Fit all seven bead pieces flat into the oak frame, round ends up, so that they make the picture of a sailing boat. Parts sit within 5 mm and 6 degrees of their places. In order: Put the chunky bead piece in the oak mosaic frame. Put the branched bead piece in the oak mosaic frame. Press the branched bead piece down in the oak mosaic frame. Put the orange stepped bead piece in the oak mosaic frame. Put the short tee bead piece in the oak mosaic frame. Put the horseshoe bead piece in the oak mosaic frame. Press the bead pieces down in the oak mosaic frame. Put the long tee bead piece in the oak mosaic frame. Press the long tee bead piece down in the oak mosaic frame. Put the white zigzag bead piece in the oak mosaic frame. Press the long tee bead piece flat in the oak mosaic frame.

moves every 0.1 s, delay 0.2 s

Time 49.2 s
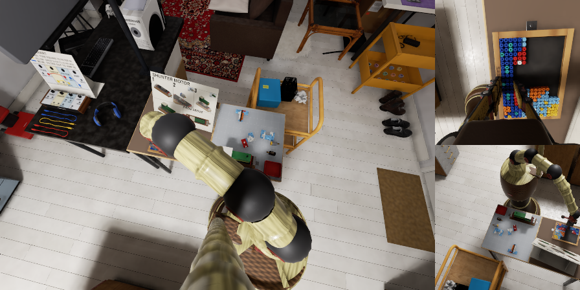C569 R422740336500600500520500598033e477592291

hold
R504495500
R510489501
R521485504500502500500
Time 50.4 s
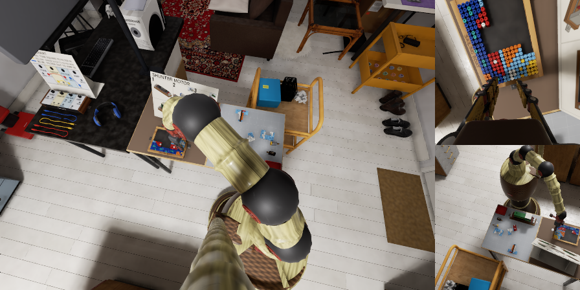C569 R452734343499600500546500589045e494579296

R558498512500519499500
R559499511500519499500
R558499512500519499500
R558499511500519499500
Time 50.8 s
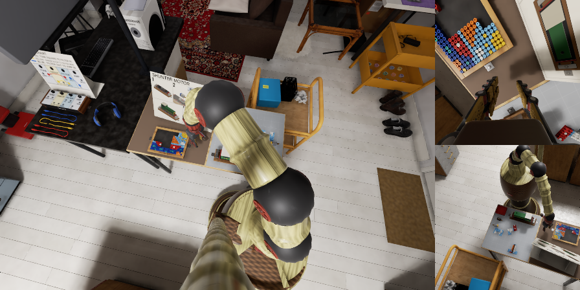C569 R472734347499600500566500575045e506575301

R558499511500519499500
R559499512501519499500
R559500511501519499500
R559499511500519499500
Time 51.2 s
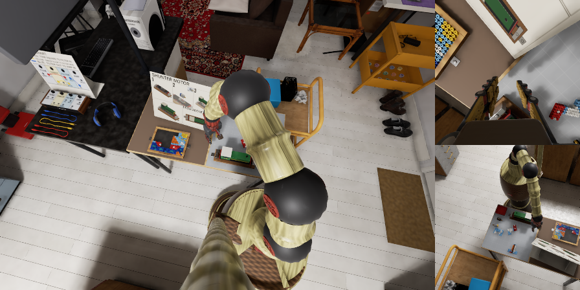C569 R496734352499600500583501555045e520573306

R558498511500519499500
R558498511500519499500
R559498510501519499500
R559498510501519499500
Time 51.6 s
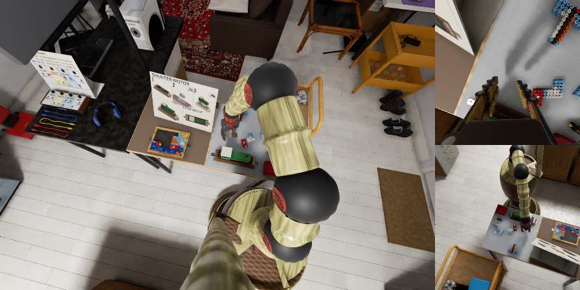C569 R522734358499600500596501528045e534573309

R559497509500519499500
R559496509500519499500
R559496510500519499500
R556496509500517499500
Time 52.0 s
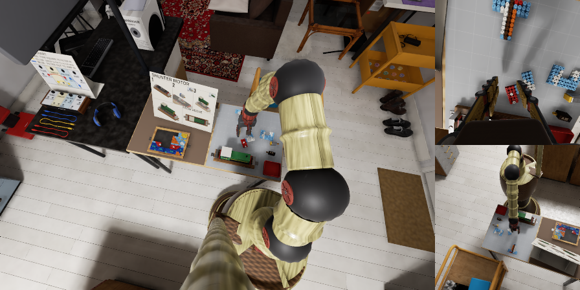C569 R546734362499600500600501501045e548573311

R550497508500515499500
R541499507501511499500
R532501504
R522502502
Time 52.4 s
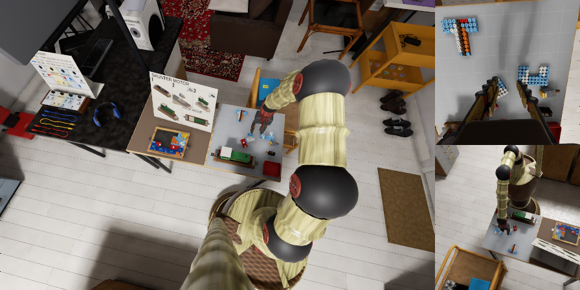C569 R565733365499600500598501479045e562574312

R514503502
R507503500
R503502499
R501499499
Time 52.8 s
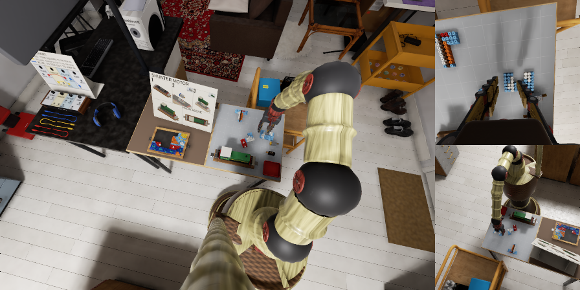C569 R578735367499600500596501472045e567576313

hold
hold
hold
hold
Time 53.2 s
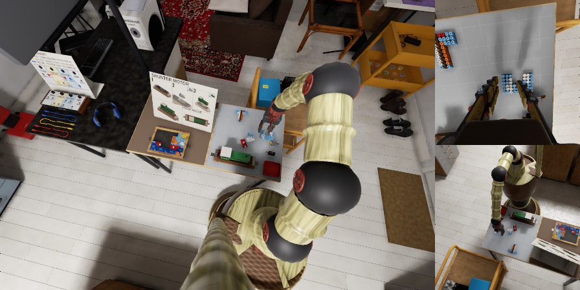C569 R578736367500600500596500472045e568577313

hold
R500506500500499500500
R499512501
R499515500
R500512500
R501508498
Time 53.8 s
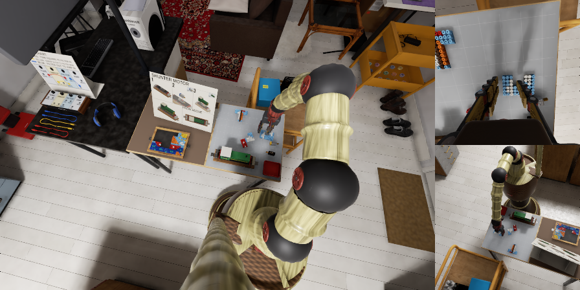C569 R578739368500600500596500473045e568579315

R501505498
hold
hold
hold
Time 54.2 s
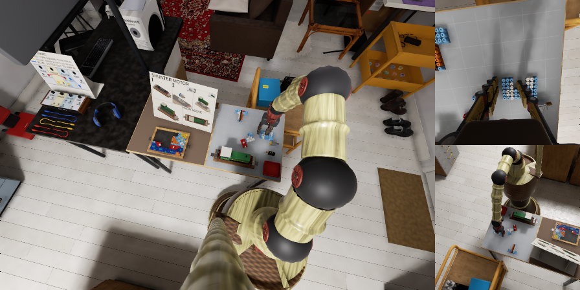C569 R578743368500600500596500473045e568582316

R500498499500500500476
hold
hold
hold
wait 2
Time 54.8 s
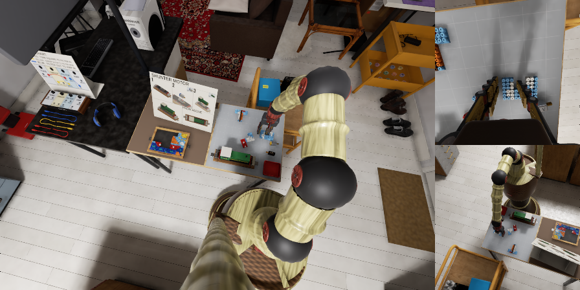C569 R578743368500600500596500473043e568583316

hold
hold
hold
hold
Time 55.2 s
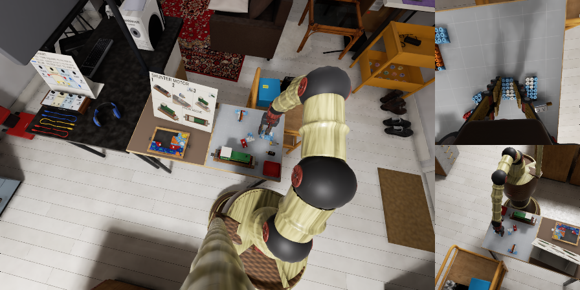C569 R578743368500600500596500473028e568583316

R500497499
R499489499500500500504
R497480499
R489469499
R479465498
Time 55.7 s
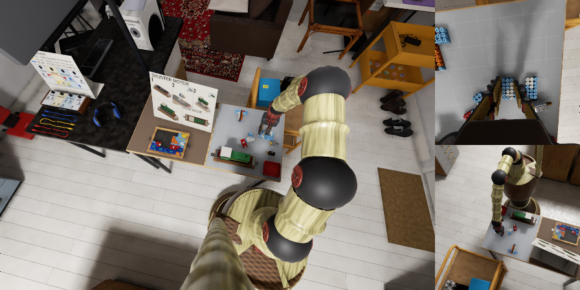C569 R578742368500600500596500473028e568582316

R466464500
R456469500499501500500
R449476500500509500500
R446482498500517501500
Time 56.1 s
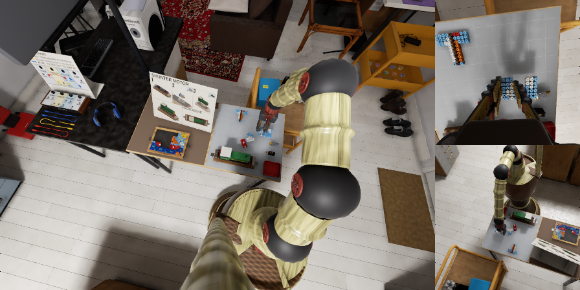C569 R570729368500600500596500473028e562572311

R445486495500525501500
R445488492500528501500
R444492489500530501500
R444494488500530501500
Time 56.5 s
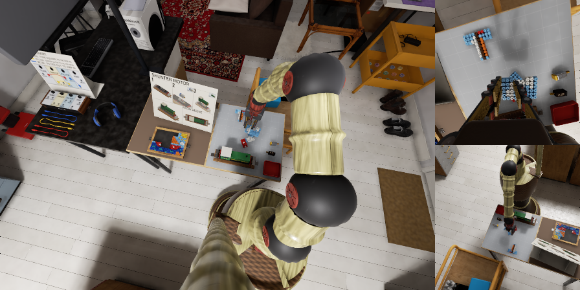C569 R549722368501600500589499454028e550566307

R444497489500531501500
R444499490500531501500
R443501492500531501500
R443502494500530501500
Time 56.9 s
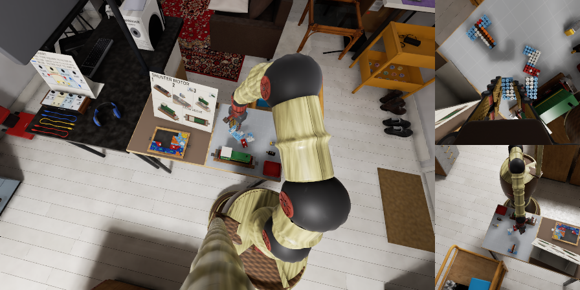C569 R526719364501600500562500421028e537564305

R443503496500530501500
R444504498500530501500
R443504499500530501500
R443504500501529501500
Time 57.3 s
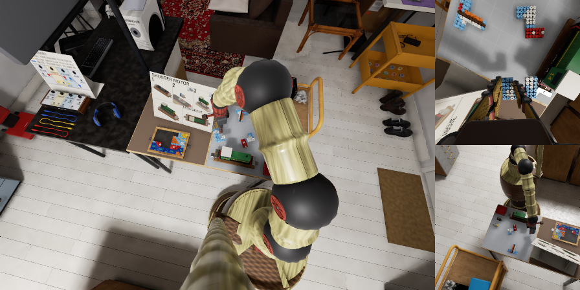C569 R506720362501600500529500404028e524567304

R443503501501522501500
R444504502500514501500
R444504503
R444505503500502501500
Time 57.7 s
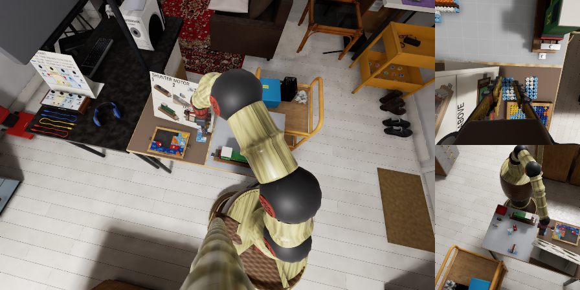C569 R480723362501600500485500401028e512572303

R444505503
R444505504501500501500
R444505504
R444506504
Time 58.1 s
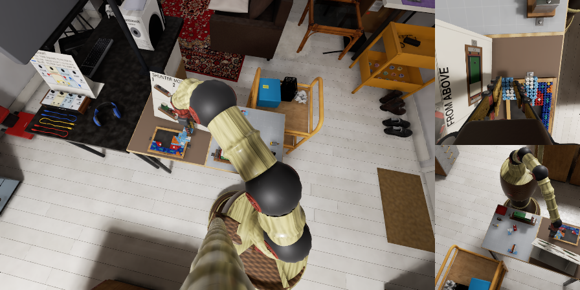C569 R457725364501600499480499402028e499581304

R444507505
R445508505
R450509504
R458509503
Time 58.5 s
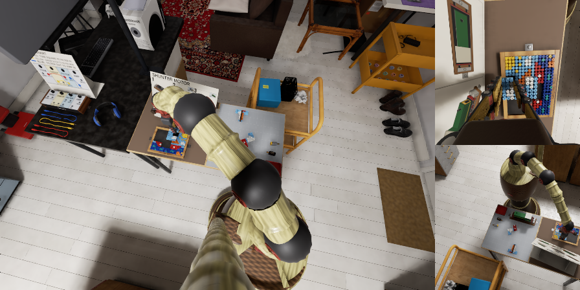C569 R434729366501600499480500402028e488593304

R468509503
R477508502
R487508500
R493506500
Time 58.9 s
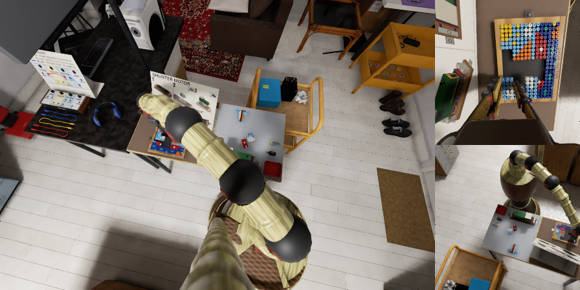C569 R418732368501600499480500402028e479607304

R498502499
R500499499
hold
hold
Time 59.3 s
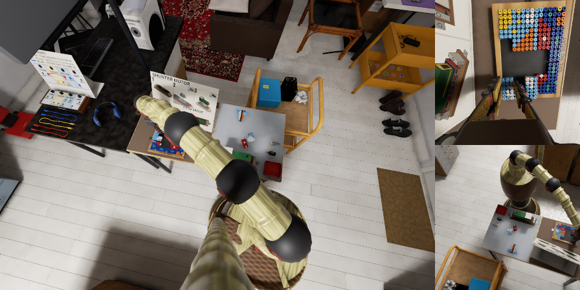C569 R413736369500600500480500402028e477613305

hold
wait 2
R503499498
R504499497500501500500
R504500497
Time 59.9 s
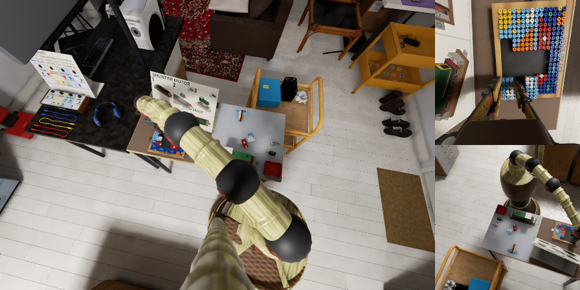C569 R413736369500600500480500402028e477613305

R502500498
R501502499
R501502499
R501501498
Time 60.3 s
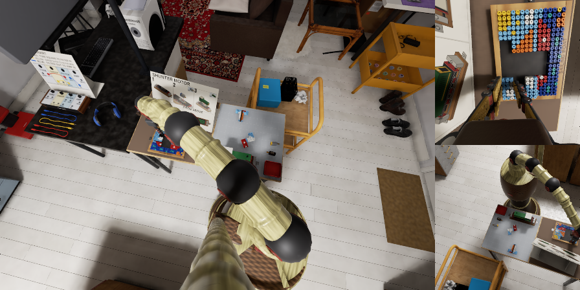C569 R413737369500600500479500402028e477612305

R501499497
R501500497
R501502498
R500503499
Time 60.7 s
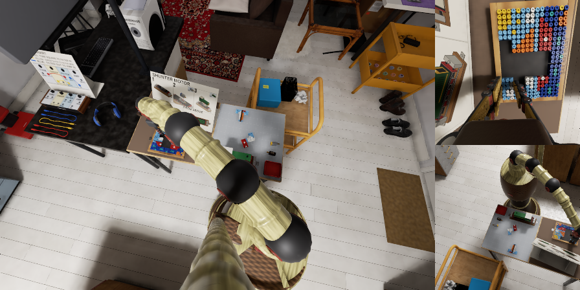C569 R414739368500600500479500402028e477613305

R499501500
hold
hold
hold
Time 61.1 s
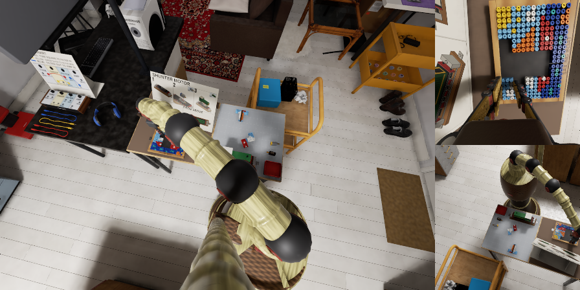C569 R413740369500600500479500402028e477615305

R501498498
hold
R501498498
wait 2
R501498498500500500540
R501498498500500500540
R501498498500500500540
R501498498500500500540
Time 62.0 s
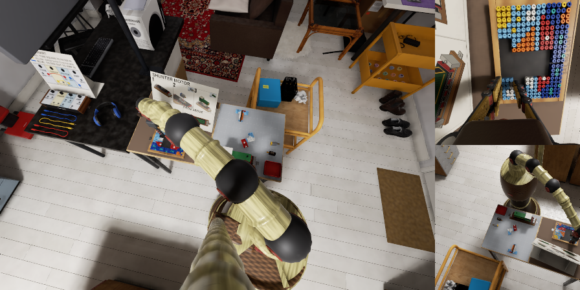C569 R413740369500600500479500402028e477615305

R501498498500500500540
R501498499500500500540
R501498499500500500540
R501498499500500500540
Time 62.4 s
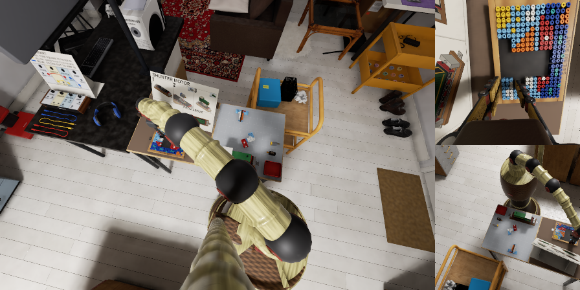C569 R413740368500600500479500402042e477615305

R501498498501500500540
R501498498501500500536
hold
hold
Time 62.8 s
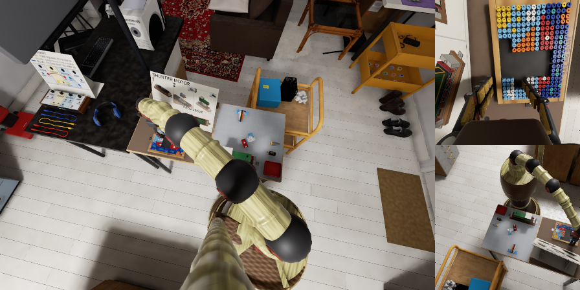C569 R413740369500600500479500402077e477615305

hold
hold
hold
hold
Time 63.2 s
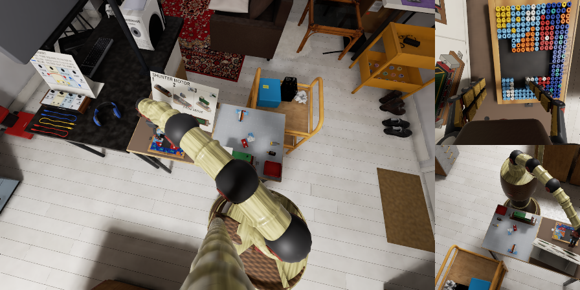C569 R413740368500600500479500402105e477615305

hold
R501497498
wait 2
R504494498
R509488497
R520482495
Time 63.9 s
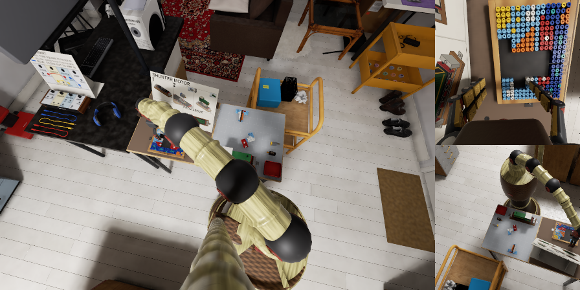C569 R413740368500600500479500402105e477615305

R533480492
R545481489
R553482488
R557484486
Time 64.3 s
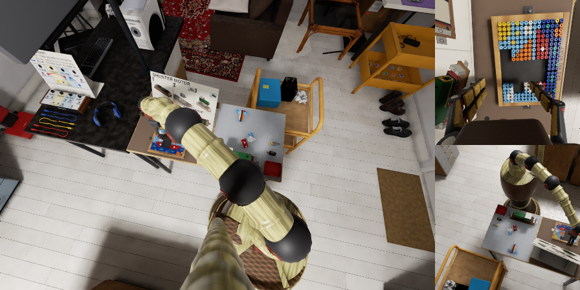C569 R419736367500600501479501402105e481604304

R558485487
R557486487
R557487487499500499500
R558487487
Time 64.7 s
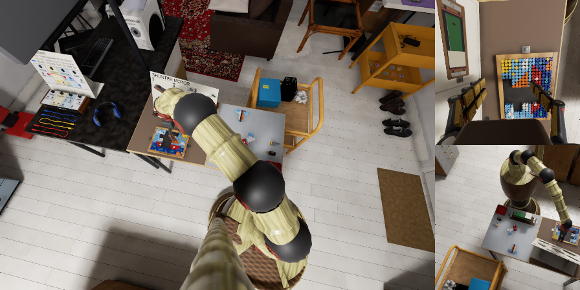C569 R442729362499600501479501402105e492587302

R558487488
R558486489
R558486490
R559487492
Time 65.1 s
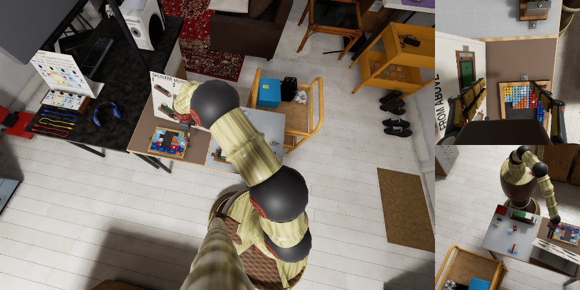C569 R465725357499600501479500402105e504575301

R559487495
R559489499
R558491504
R557495511
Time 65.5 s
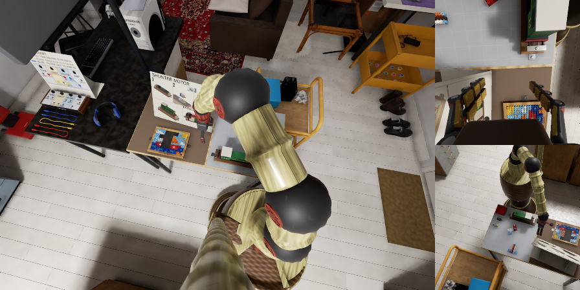C569 R488720355499600500479500402105e517566299

R556499519
R552504527
R547509534
R542512540
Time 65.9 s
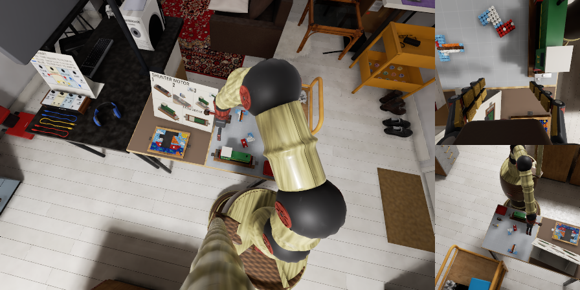C569 R511718359499600500479500402105e529563301

R538515543
R534517545
R531520546
R527520545
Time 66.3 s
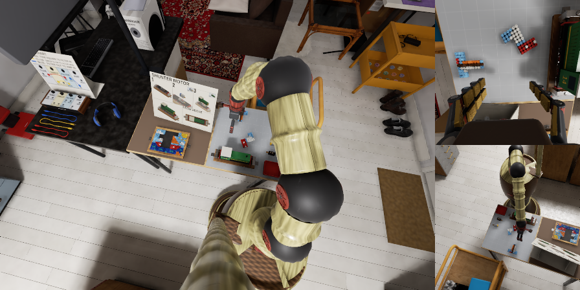C569 R528723374500600499479499402105e539571311

R523519541501500500500
R518517534
R513514526
R508511517
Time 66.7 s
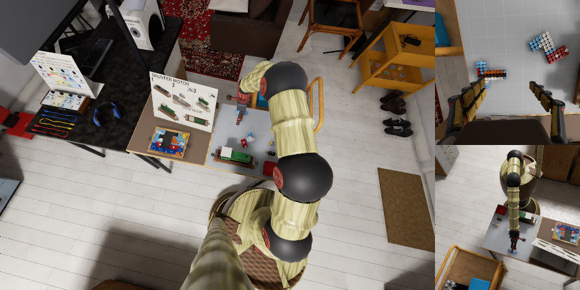C569 R539732391500600499479499402105e545584321

R505508510
R503505504
hold
hold
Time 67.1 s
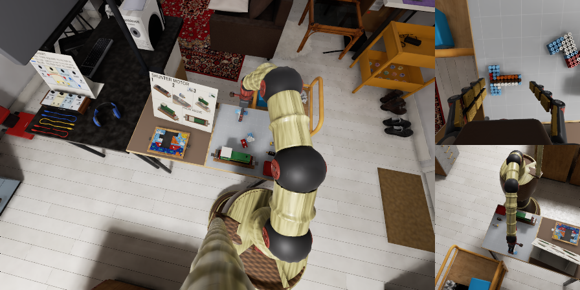C569 R543737399500600499479499402105e547592326

R500499499
hold
hold
hold
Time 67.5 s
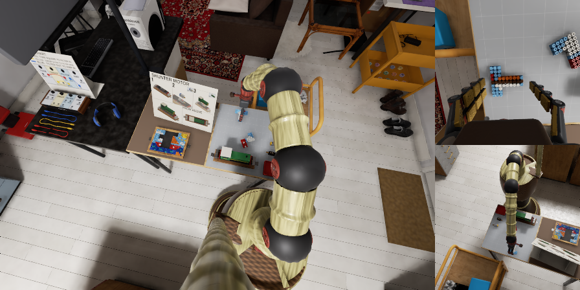C569 R543738400500600500479500402105e547593326

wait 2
R501503499500499500500
R502508499
R502511499
R501509499
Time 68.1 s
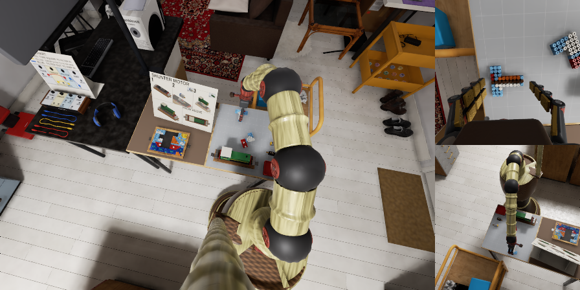C569 R543739400500600500479500402105e547594326

R500507498
R500505498
hold
hold
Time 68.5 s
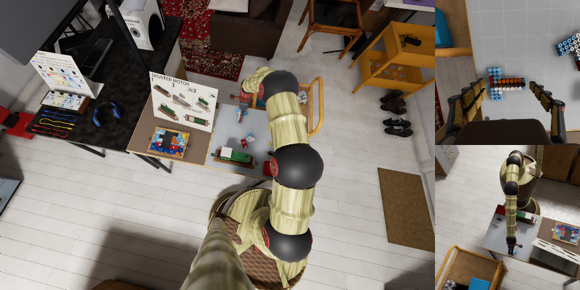C569 R544743400500600499480499402105e547597328

hold
hold
R500498498500500500476
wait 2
R501498499
hold
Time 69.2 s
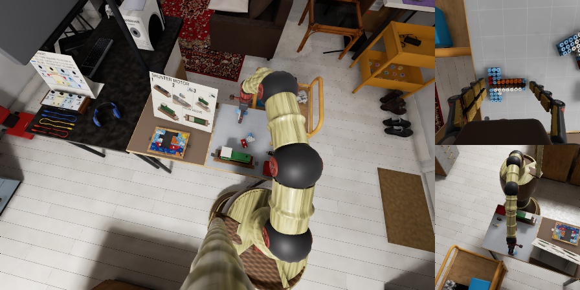C569 R544744400500600500480500402105e547598328

hold
hold
hold
R500497498
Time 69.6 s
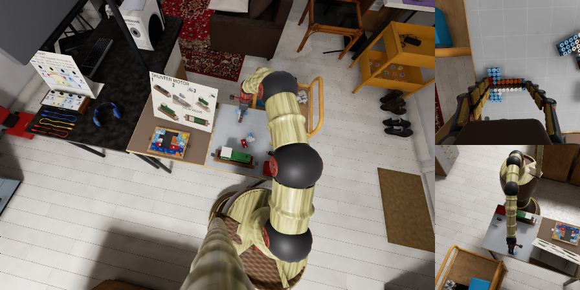C569 R544744400500600500480500402088e547598328

R498490494
R495482489501500500504
R490475479
R484472469
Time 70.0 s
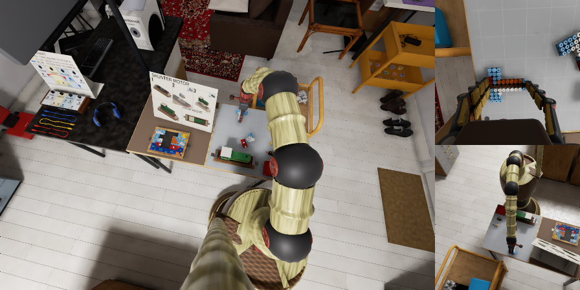C569 R543743399500600499480499402088e547597327

R478472460499500500500
R473472456
R470475454
R467477455
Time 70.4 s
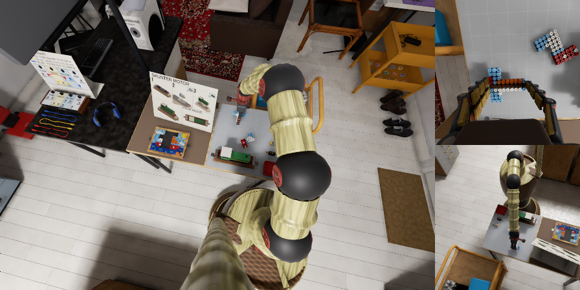C569 R537733389500600501480501402088e543583320

R464480456
R462482458
R457485461
R453488465
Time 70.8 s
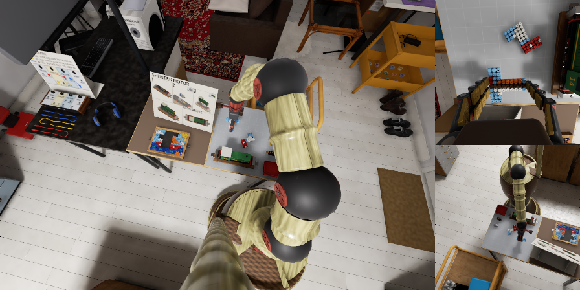C569 R524724371500600501480501402088e536571309

R449492470
R446496475
R444499481
R442502486
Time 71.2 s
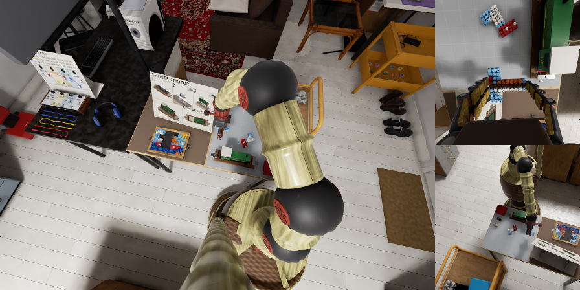C569 R508720359501600501480501402088e526565301

R442505492
R441507495
R441508499
R441508501
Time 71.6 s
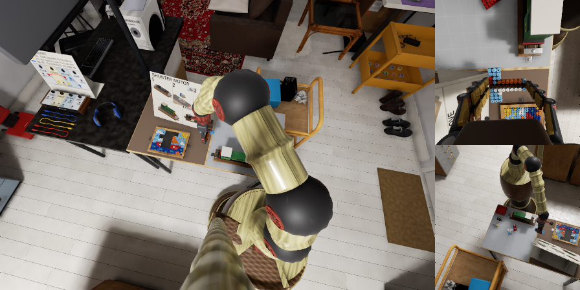C569 R483721352501600500480500402088e513567298

R442510503
R442509506
R443511507
R443511508
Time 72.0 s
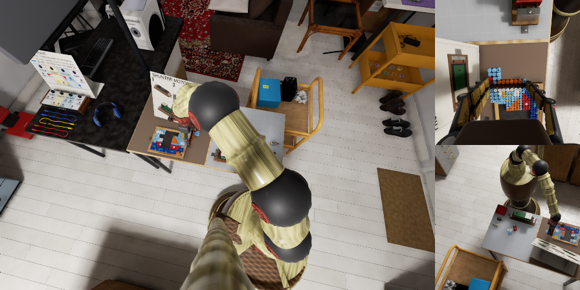C569 R459725353501600500480500402088e500576298

R449513508
R457514507
R469515505
R479514504501501501500
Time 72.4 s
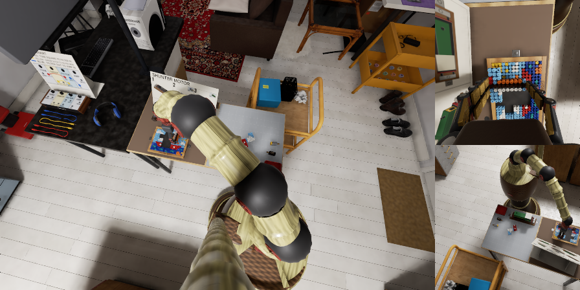C569 R437730356501600499480499402088e488588300

R489511502
R495508500
hold
R501500499
